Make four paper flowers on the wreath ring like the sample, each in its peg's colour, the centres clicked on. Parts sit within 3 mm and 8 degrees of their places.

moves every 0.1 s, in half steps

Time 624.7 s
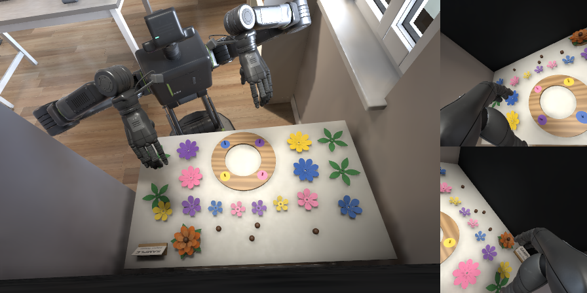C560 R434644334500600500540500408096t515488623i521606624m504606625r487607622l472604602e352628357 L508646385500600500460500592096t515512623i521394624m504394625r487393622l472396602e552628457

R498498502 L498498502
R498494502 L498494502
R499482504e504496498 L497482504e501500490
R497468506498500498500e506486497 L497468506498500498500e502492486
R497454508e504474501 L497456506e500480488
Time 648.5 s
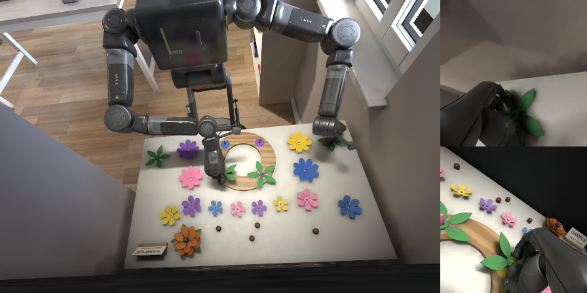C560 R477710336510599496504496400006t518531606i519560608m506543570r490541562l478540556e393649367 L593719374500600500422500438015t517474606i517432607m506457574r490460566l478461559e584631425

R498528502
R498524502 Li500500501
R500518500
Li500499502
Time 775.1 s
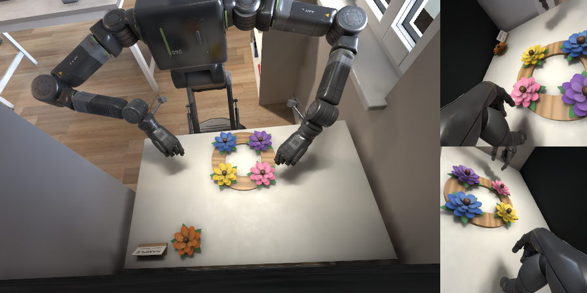C560 R430692358500600500578500437032t515514624i515579625m507543574r490540566l478539559e335629387 L539693341500600501576500565031t515485624i515421625m506457572r490459563l478460557e585622424

L558492412500464498500m500500502r500500502
L546494432500472498500r500500502l501500501
L527496458498482498500r500501501
L512496482498492498500r500501501l500500501
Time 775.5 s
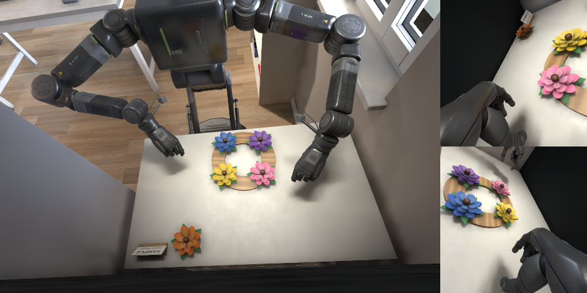C560 R430692357500600500578500437032t515514624i515579625m507543574r490540566l478539559e335629387 L548692327500600501562499578032t515486624i515421625m506457574r490459566l479460558e583624417

Ll500501501
hold
hold
hold
L496498502
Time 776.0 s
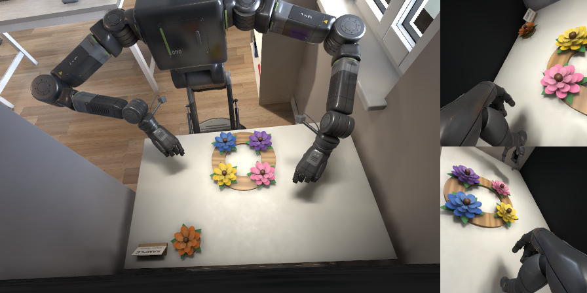C560 R430692358500600500578500437032t515514624i515579625m507543574r490540566l478539559e335629387 L549692327501600500561499579032t515486624i515421625m506457574r490460566l478461559e583624417

hold
L496500502
hold
hold
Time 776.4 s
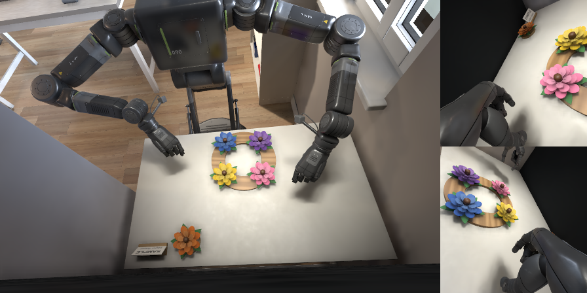C560 R430692358500600500578500437032t515514624i515579625m507543574r490540566l478539559e335629387 L548693327501600500561499579032t515486624i515421625m506457574r490460566l478461559e583624417

hold
L498496500
hold
hold
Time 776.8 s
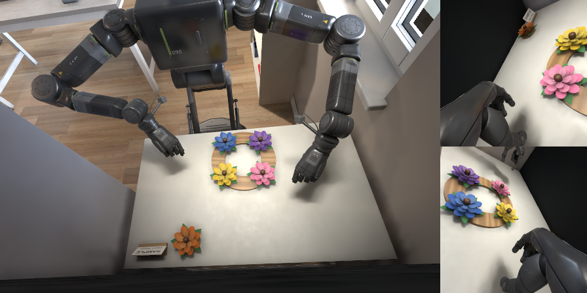C560 R430692358500600500578500437032t515514624i515579625m507543574r490540566l478539559e335629387 L548692327501600500561499579032t515486624i515421625m506457574r490460566l478461559e583624417

hold
hold
hold
hold
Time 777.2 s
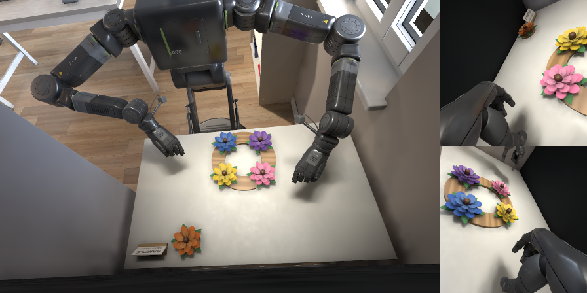C560 R430692358500600500578500437032t515514624i515579625m507543574r490540566l478539559e335629387 L548692327501600500561499579032t515486624i515421625m506457574r490460566l478461559e583624417

done
